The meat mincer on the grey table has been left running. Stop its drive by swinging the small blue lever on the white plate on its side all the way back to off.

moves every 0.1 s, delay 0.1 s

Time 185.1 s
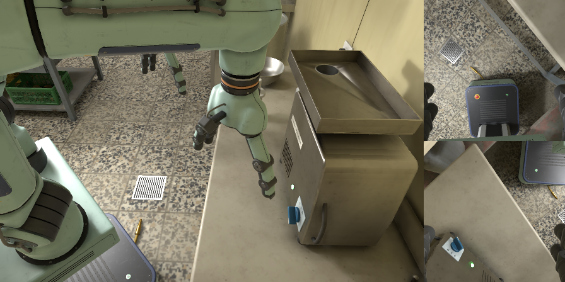C543 R514602344500600500433500574152t500408677i515590678m485590678e431529311 L466610444500600500567500426152t500592677i515409678m485409678e377538441

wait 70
L500499500
L500498500
Re500496500 L500496500e500496500
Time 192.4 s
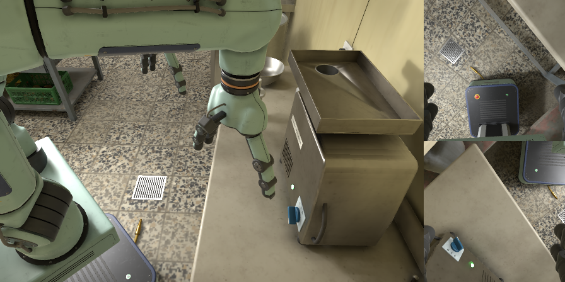C543 R514602344500600500433500574152t500408677i515590678m485590678e431529311 L466610444500600500567500426152t500592677i515409678m485409678e377538441

Re500492500 L500494500e500492500
Re501490500 L500491500e500490500
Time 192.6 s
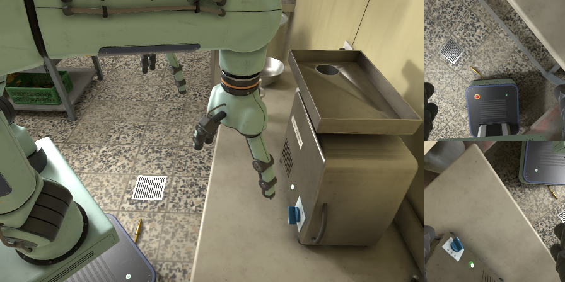C543 R514602344500600500433500574152t500408677i515590678m485590678e431529311 L466609444500600500567500426152t500592677i515409678m485409678e378538441

R500501500e501489500 L500489500e500489500
Re501487500 L500487500e500487500
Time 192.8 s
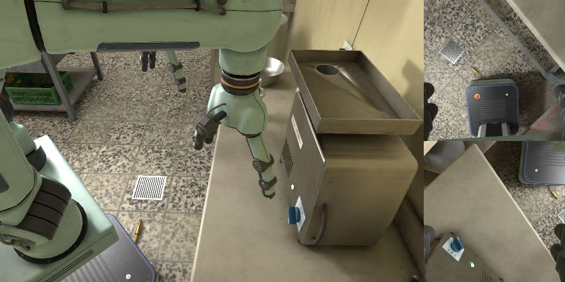C543 R514602344500600500433500574152t500408677i515590678m485590678e432527311 L466608444500600500567500426152t500592677i515409678m485409678e378535441

Re501485499 L500486500e500485500
Re502484499 L499484500e500483500
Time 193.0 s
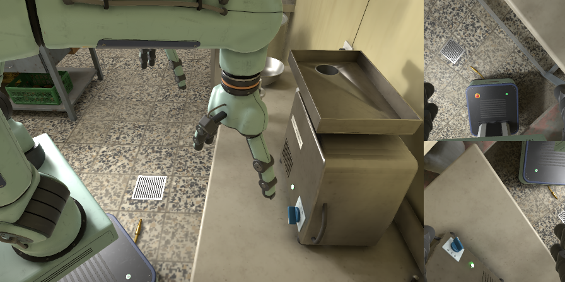C543 R514602344500600500433500574152t500408677i515590678m485590678e432524311 L466605444500600500567500426152t500592677i515409678m485409678e378533441

Re502483500 L500482500e500482500
Re503481500 L500480500e500481500
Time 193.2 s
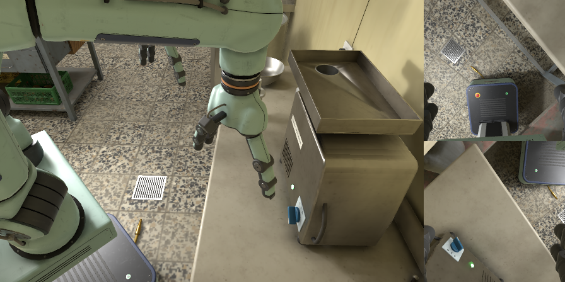C543 R514602344500600500433500574152t500408677i515590678m485590678e432521311 L466602444500600500567500426152t500592677i515409678m485409678e378529441

Re503480499 L500480500e500479500
R500501500e504479499 L500479500e500478500
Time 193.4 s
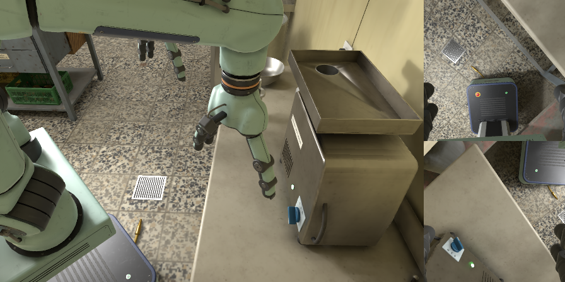C543 R514602344500600500433500574152t500408677i515590678m485590678e433517311 L466597444500600500567500426152t500592677i515409678m485409678e378525441

Re505479499 L500478500e500478500
Re506480499 L500477500e500478500
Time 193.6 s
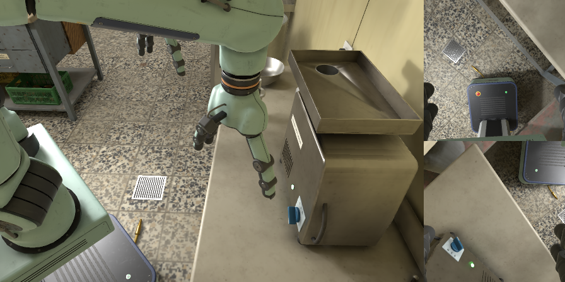C543 R514602344500600500433500574152t500408677i515590678m485590678e434513311 L466593444500600500567500426152t500592677i515409678m485409678e378521441

Re506480499 L500477500e500478500
Re506480500 L500476500e500478500
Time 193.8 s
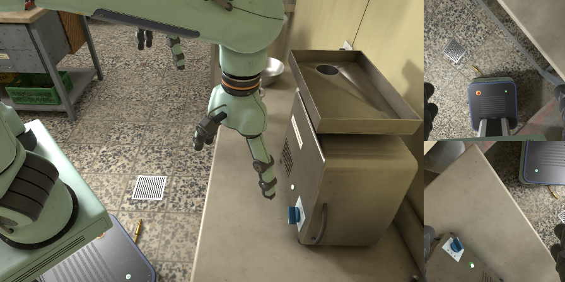C543 R514602344500600500433500574152t500408677i515590678m485590678e435509310 L466588444500600500567500426152t500592677i515409678m485409678e378516441

Re506480500 L500476500e500478500
Re507481499 L500477501e500478500
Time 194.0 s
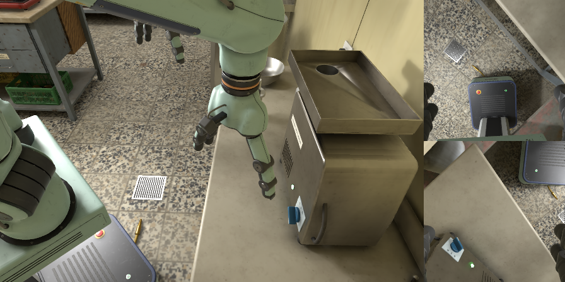C543 R514602344500600500433500574152t500408677i515590678m485590678e437504310 L466583444500600500567500426152t500592677i515409678m485409678e378512441

Re508481499 L500478500e500478500
Re508481499 L500479500e500478500
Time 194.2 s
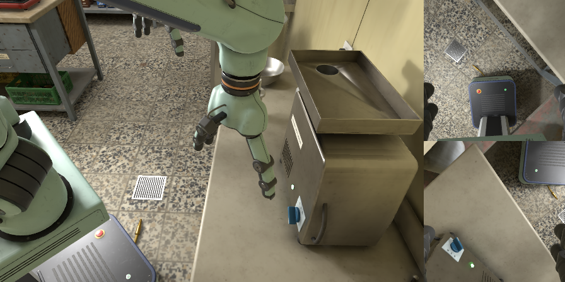C543 R514602344500600500433500575152t500408677i515590678m485590678e438500310 L466578444500600500567500426152t500592677i515409678m485409678e378507441

R500499500e509481499 L499479500e500478500
Re509482499 L499480500e500478500
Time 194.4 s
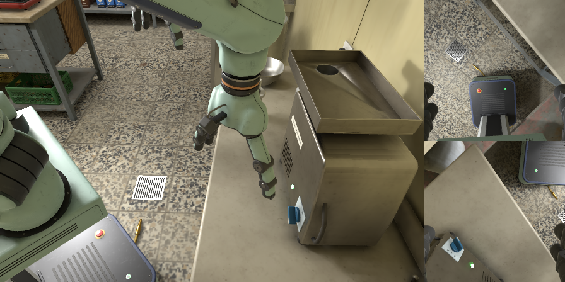C543 R514602344500600500433500574152t500408677i515590678m485590678e440496310 L466574444500600500567500426152t500592677i515409678m485409678e378502441

Re509482499 L500482500e500479501
Re508485499 L500484500e500482501
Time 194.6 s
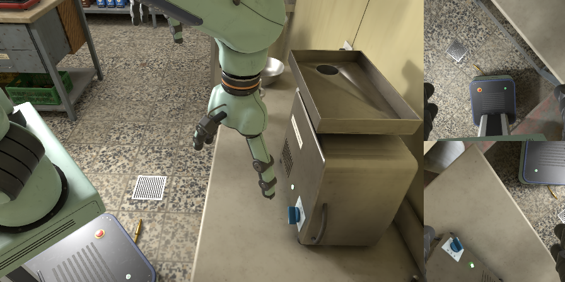C543 R514602345500600500433500575152t500408677i515590678m485590678e442493310 L466569444500600500567500426152t500592677i515409678m485409678e377498441

Re507487499 L500486500e500485500
R500499499e506490499 L500487500e500487500
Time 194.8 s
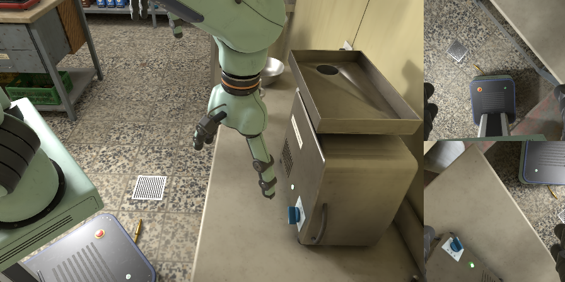C543 R514602345500600500433500574152t500408677i515590678m485590678e444489309 L466566444500600500567500426152t500592677i515409678m485409678e377494441

Re505491499 L500488500e500489500
L500491500e500491500
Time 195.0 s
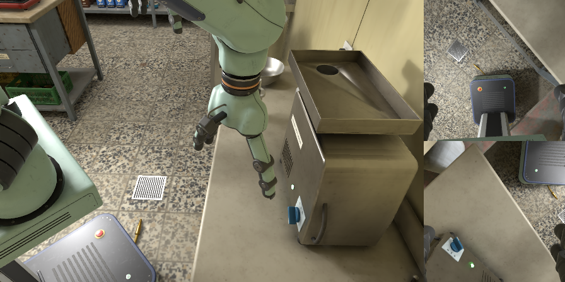C543 R514602345500600500433500574152t500408677i515590678m485590678e446487309 L466563444500600500567500426152t500592677i515409678m485409678e378491441

L500493500e500494500
L500496500e500496500
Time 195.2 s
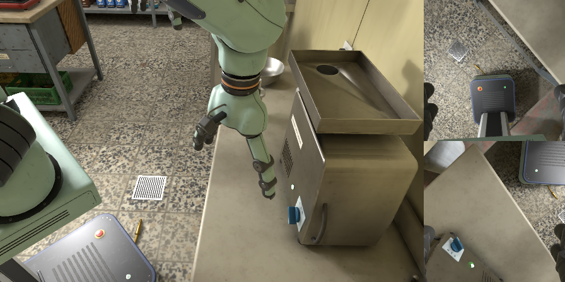C543 R514602344500600500433500574152t500408677i515590678m485590678e447486309 L466562444500600500567500426152t500592677i515409678m485409678e378489441

hold
hold
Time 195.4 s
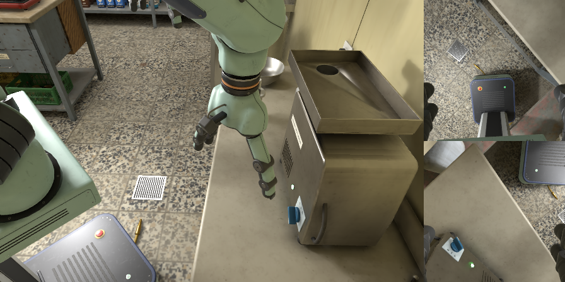C543 R514602344500600500433500574152t500408677i515590678m485590678e447485309 L466560444500600500567500426152t500592677i515409678m485409678e378488441

hold
hold
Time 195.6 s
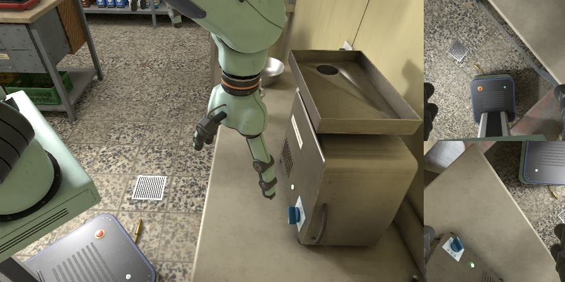C543 R514602344500600500433500574152t500408677i515590678m485590678e447485309 L466560444500600500567500426152t500592677i515409678m485409678e378488441

hold
hold
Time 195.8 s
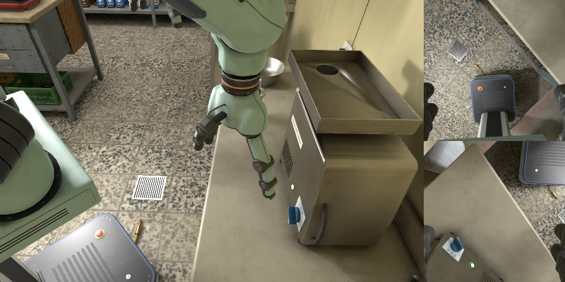C543 R514602344500600500433500574152t500408677i515590678m485590678e447485309 L466560444500600500567500426152t500592677i515409678m485409678e378488441

hold
hold
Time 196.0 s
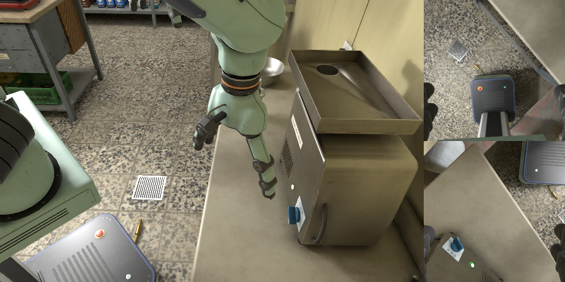C543 R514602344500600500433500574152t500408677i515590678m485590678e447485309 L466560444500600500567500426152t500592677i515409678m485409678e378488441

hold
hold
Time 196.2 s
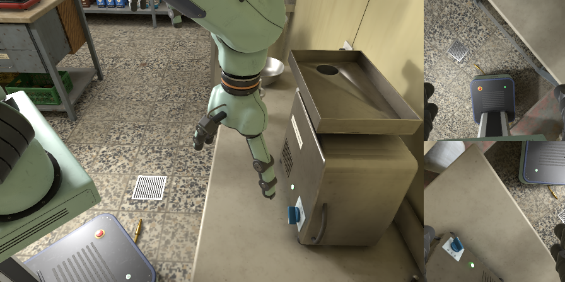C543 R514602344500600500433500574152t500408677i515590678m485590678e447485309 L466560444500600500567500426152t500592677i515409678m485409678e378488441

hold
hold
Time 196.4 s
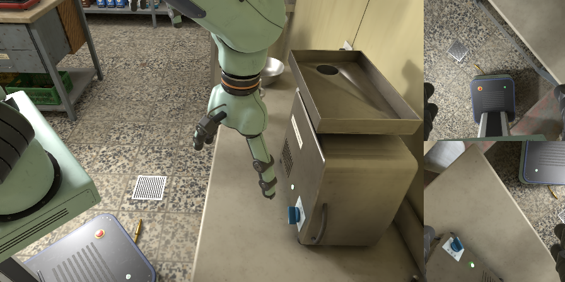C543 R514602344500600500433500574152t500408677i515590678m485590678e447485309 L466560444500600500567500426152t500592677i515409678m485409678e378488441

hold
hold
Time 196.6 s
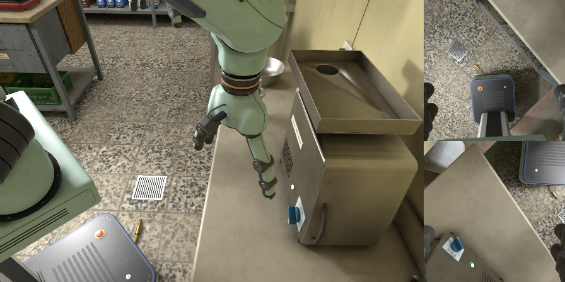C543 R514602344500600500433500574152t500408677i515590678m485590678e447485309 L466560444500600500567500426152t500592677i515409678m485409678e378488441

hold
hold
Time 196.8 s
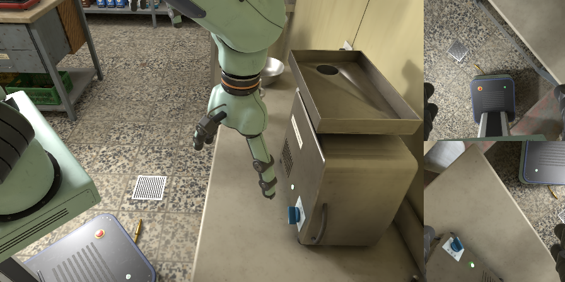C543 R514602344500600500433500574152t500408677i515590678m485590678e447485309 L466560444500600500567500426152t500592677i515409678m485409678e378488441

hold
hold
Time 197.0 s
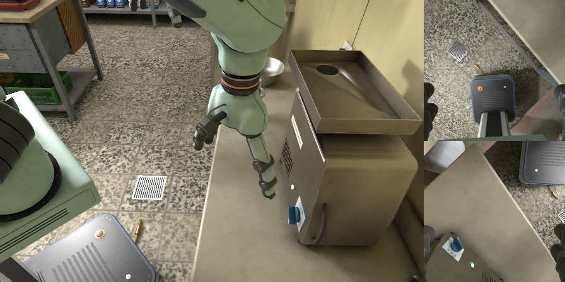C543 R514602344500600500433500574152t500408677i515590678m485590678e447485309 L466560444500600500567500426152t500592677i515409678m485409678e378488441

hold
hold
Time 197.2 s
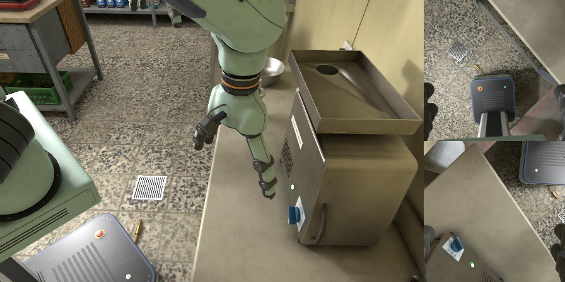C543 R514602344500600500433500574152t500408677i515590678m485590678e447485309 L466560444500600500567500426152t500592677i515409678m485409678e378488441

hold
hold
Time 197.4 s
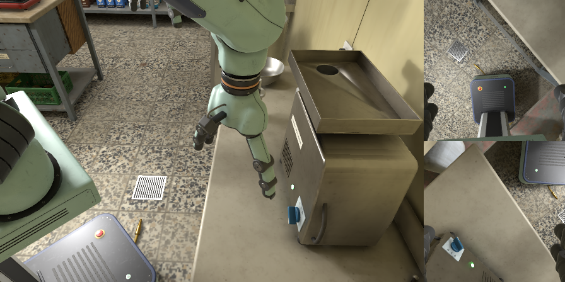C543 R514602344500600500433500574152t500408677i515590678m485590678e447485309 L466560444500600500567500426152t500592677i515409678m485409678e378488441

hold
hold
